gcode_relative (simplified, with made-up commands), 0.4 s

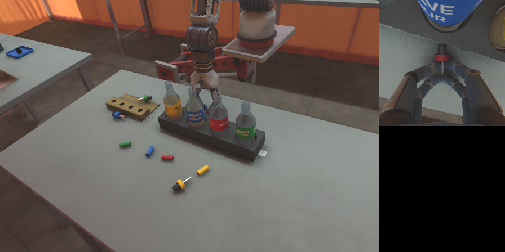R 362 -489 17, 5 -11 -99, -92 -40 0, 5, tips 19 -9 148, 18 12 148, -18 9 147, -18 -10 147. Base. Camera 826 -1050 582, -53 53 -66, 77 62 -13

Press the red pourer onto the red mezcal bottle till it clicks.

G91 G1 X0.0 Y0.0 Z0.0 A0.0 B0.0 C0.0 S0.0
M100 (thumb) 0.0 12.2 -6.7
M100 (index) 0.0 -17.9 -9.4
M100 (middle) 0.0 -15.6 -8.8
M100 (ring) 0.0 15.6 -8.8
